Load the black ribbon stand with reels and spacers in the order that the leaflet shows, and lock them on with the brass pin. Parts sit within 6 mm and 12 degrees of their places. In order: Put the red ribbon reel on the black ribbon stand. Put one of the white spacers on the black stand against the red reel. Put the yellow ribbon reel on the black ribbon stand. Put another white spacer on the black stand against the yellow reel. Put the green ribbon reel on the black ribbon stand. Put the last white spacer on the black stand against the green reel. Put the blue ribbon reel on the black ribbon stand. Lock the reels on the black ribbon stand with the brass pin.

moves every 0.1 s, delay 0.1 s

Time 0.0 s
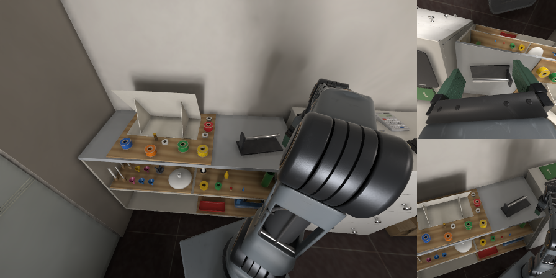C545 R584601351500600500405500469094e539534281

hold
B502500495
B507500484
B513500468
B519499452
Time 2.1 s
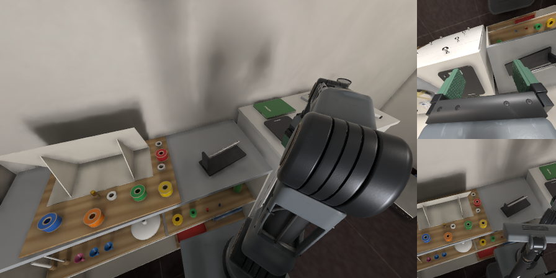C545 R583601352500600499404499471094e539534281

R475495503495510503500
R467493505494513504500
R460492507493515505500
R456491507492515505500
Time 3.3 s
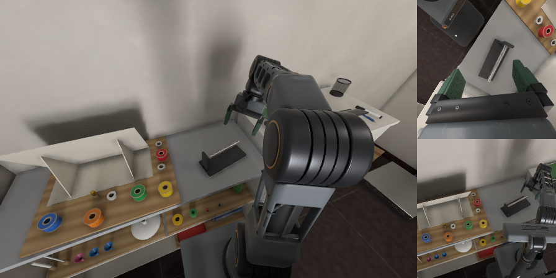C545 R527590361472593476409483538094e535535287

R448489510492517506500
R447489511492517506500
R447490511492516506500
R447489511492516505500
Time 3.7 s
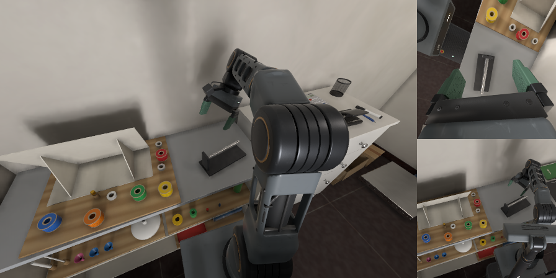C545 R504585365459587474423483562094e532536292

R448489511492517505500
R448489511493517506500
R448489511493517506500
R448489512492517506500
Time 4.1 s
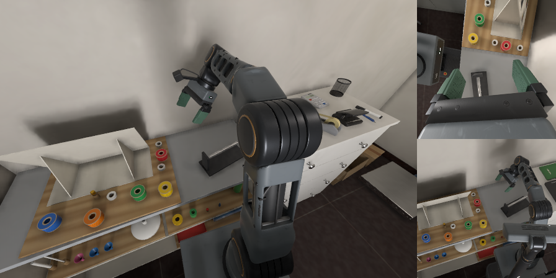C545 R478580369445580476445487582094e527538299

R448489512492517506500
R449489512493517506500
R449489512493517506500
R449489512492517506500
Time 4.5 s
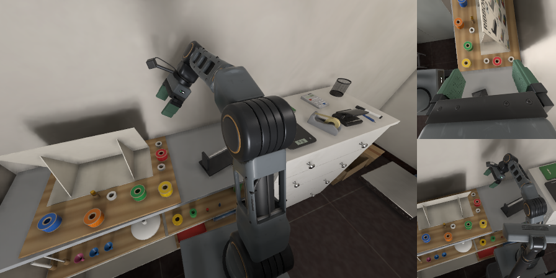C545 R459576374435574481465494593094e522541303

R450489512492517505500
R452489512493517505500
R453490512493517506500
R456490512493517506500
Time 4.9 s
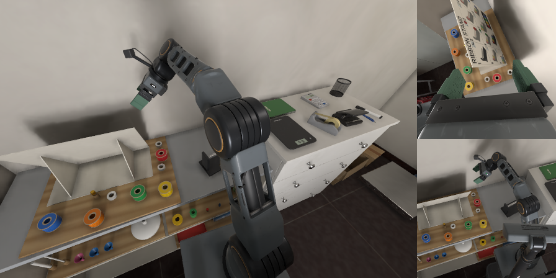C545 R437571378427567490489504599094e515545308

R459490511493516505500
R466491510494513505500
R474494508495511504500
R483496506497508503500
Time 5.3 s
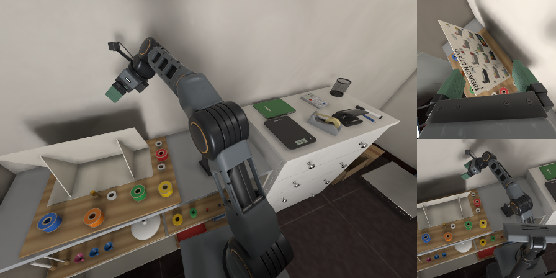C545 R421567382421562499510514598094e507550312

R490497504499505502500
R496498503
R498499501
hold
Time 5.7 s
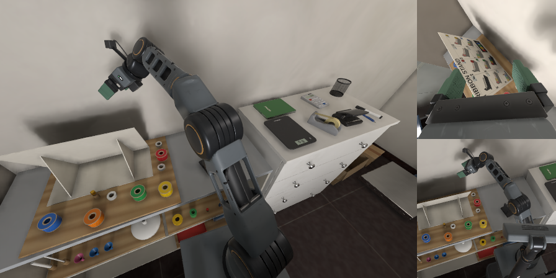C545 R416566383420560503516517597094e504552313

hold
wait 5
R502501499501499499489
R505503498502498498500
R509505497504496496500
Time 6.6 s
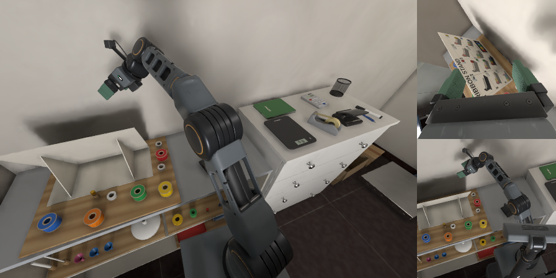C545 R417567383420560503515516598094e504552313

R512506496506493493500
R516508495508491491500
R519511494509490490500
R521513495510489490500
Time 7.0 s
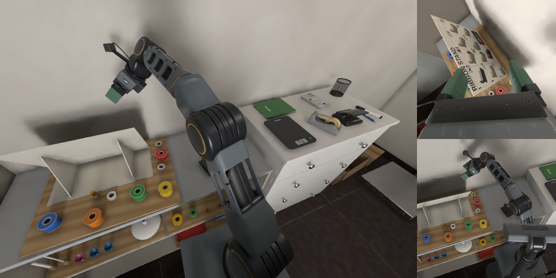C545 R423570381427568501505504600083e507549311

R521514496510489490500
R520516497510489489500
R520517497510489489500
R520518498510489489500
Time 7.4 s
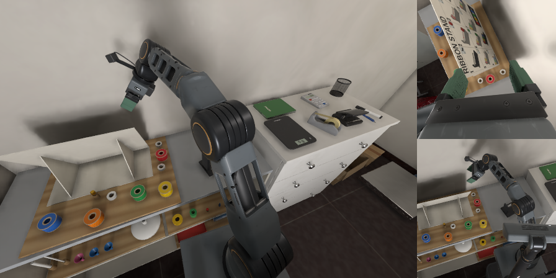C545 R431576380437578501490491599083e509547309

R520518498510489489500
R519520498510489489500
R518520497510489489500
R517520495510489489500
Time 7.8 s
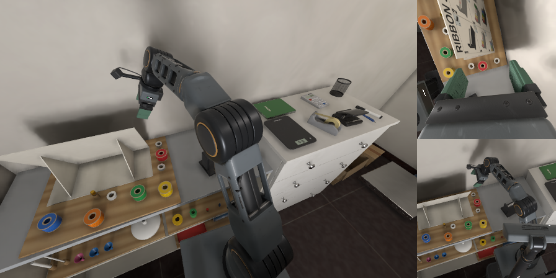C545 R439584379450586504471479593083e511545306

R516520493510489489500
R515521491510489490500
R514521490510489490500
R513520489511489489500
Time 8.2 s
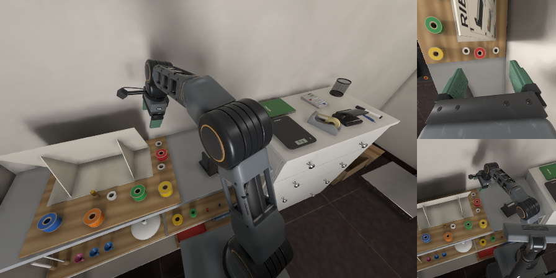C545 R447593376463592511452471583083e514542301

R512521488511489489500
R510522488510489489500
R509523490510489489500
R507524492510489490500
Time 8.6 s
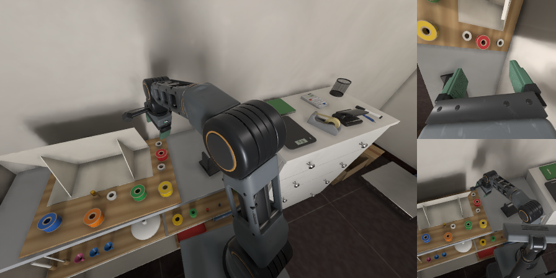C545 R452602371475595521434468568083e516539295

R505525492510489490500
R504526494510490489500
R502526496510490489500
R500527498510489490500
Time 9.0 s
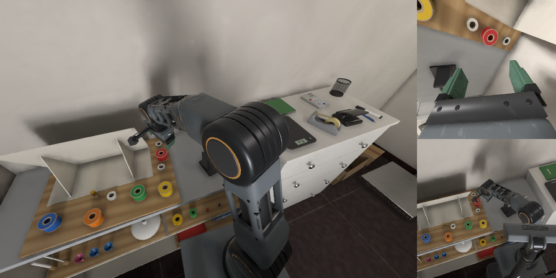C545 R454613368486594533419470550083e515538292

R498527499510489490500
R496527500510489489500
R495526501510489489500
R492525502511489490500
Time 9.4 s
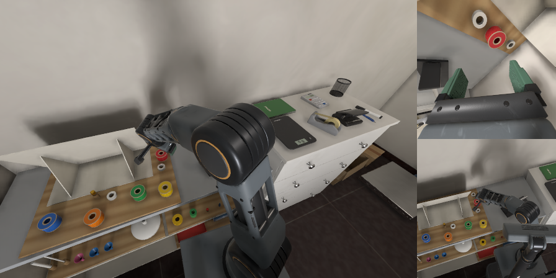C545 R453627367495588547407479529083e509541294

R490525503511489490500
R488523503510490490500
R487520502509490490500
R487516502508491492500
